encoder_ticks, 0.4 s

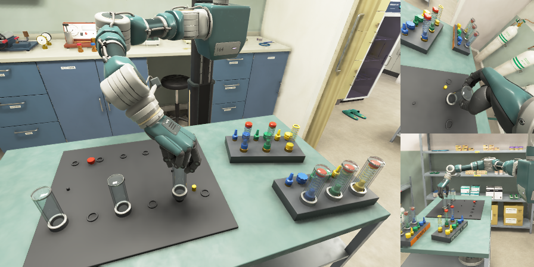R joints 95 67 -105 65 129 -61 -63, 588 -417 137, 0 0 -100, 65 76 0, 29, tips 15 23 124, 23 67 126, 7 67 125, -10 40 59, -21 40 54. Torso joints 734. Base. Camera 952 -562 501, -72 39 -57, 45 89 4
3123,2805,858,2788,3514,1359,1329,29,15,23,124,23,67,126,7,67,125,-10,40,59,-21,40,54,734,0,0,2048

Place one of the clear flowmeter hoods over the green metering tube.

3194,2788,862,2879,3498,1292,1348,14,17,44,118,22,56,123,6,57,121,-10,41,56,-21,41,52,735,0,0,2048
